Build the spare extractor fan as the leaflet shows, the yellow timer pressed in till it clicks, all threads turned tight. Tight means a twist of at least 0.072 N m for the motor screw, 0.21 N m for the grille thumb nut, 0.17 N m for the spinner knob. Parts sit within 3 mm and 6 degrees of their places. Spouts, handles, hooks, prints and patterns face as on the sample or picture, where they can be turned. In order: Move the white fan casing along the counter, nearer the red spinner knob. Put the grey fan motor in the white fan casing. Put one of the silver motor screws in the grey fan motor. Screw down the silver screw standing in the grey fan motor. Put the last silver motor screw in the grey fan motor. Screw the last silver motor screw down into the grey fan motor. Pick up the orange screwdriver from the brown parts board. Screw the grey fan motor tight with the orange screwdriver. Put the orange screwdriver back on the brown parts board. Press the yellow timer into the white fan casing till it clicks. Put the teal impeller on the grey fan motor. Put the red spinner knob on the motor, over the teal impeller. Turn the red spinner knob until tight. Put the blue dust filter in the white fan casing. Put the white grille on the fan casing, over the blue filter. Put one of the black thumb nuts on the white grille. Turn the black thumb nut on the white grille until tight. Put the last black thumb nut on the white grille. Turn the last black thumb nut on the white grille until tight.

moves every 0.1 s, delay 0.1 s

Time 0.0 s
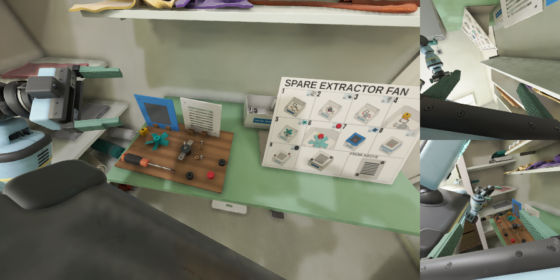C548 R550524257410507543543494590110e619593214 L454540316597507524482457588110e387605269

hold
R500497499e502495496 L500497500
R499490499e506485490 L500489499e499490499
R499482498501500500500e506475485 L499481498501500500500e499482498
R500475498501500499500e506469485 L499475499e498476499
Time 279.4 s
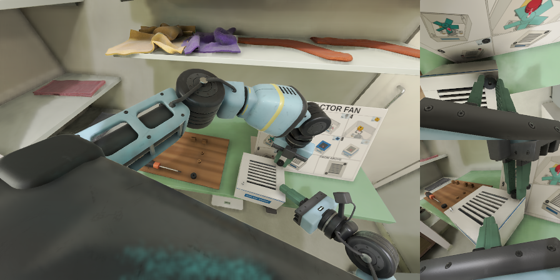C548 R563617299454537581587500549000e584624183 L569615326501600502570501428023e494543315

L500499500500550501500e500502499
L500499500501551501500
L500499500501551501500
L500500501500550500500e500501500
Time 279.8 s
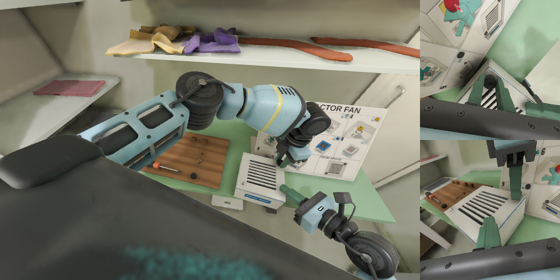C548 R563617300454537581587500549000e585624183 L569615326501600502500502400023e494545315

L500500501500550500500
L500499500501551500500
L500499500501551500500
L500499500500551500500e500500500
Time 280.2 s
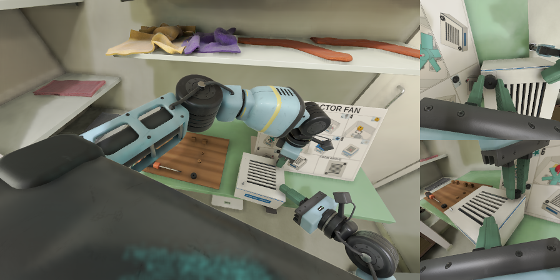C548 R563617300454537581587500549000e585624183 L569616326501600502431502428023e494547316

L500500500500550500500
L500499500501550500500
L500499500500551500500e500501501
L500499500500551500500
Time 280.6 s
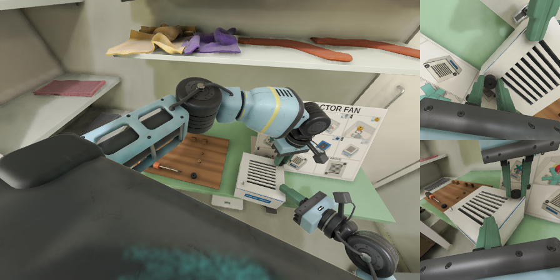C548 R563617300454537581587500549000e585624183 L569616326501600502400501496023e494548316

L500499500500550500500
L500499500500550500500e500500500
L500499500500549500500
L500499500500542500500
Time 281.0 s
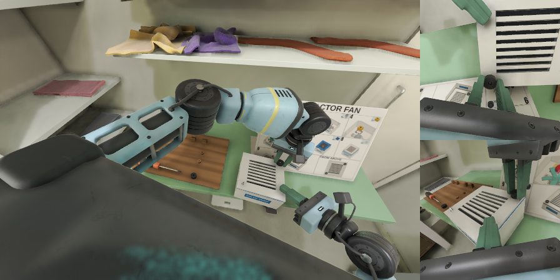C548 R563617300454537581587500549000e584624183 L569616326501600502426499567023e494548316

L500499500500533500500
L500499500500518500500
L500499500500506500500
hold
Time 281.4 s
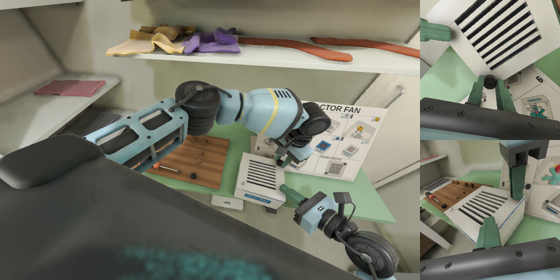C548 R563617300454537581587500549000e584624183 L569616326501600502457498590023e494549316

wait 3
L500498500
hold
hold
L500498500500500500513
hold
hold
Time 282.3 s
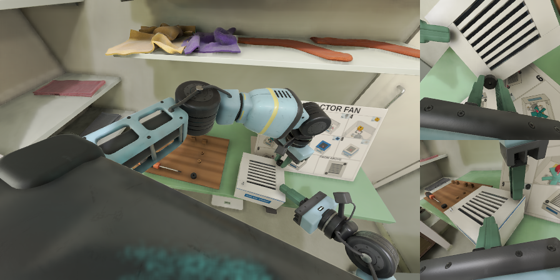C548 R563617300454537581587500549000e585624183 L569615326501600502458498591034e493549316

hold
L500501500500493500500
L500500500500480500500e501497500
L500500500500468500500
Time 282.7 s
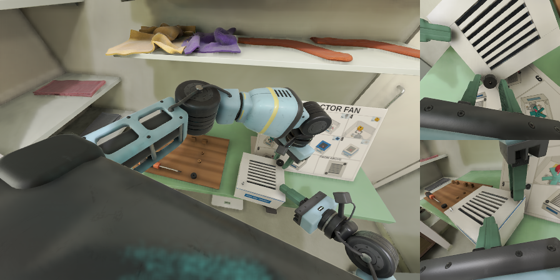C548 R563617300454537581587500549000e585624183 L569615326501600502450498587036e494548316

L501500500500457500500
L501501500500451500500e501497499
L500500501500450500500
L500499501500449500500
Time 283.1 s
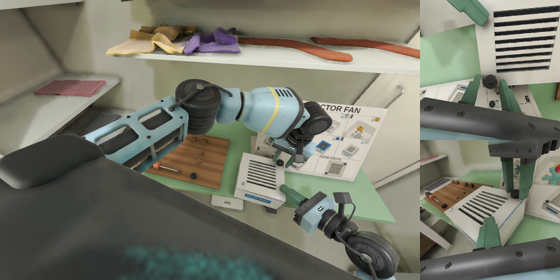C548 R563617299454536581587500549000e584624183 L569615326501600502407500538036e494547316

L500500501500449500500e500497500
L500500500500450500500
L500500500500449500500
L500500500500449500500e500496499
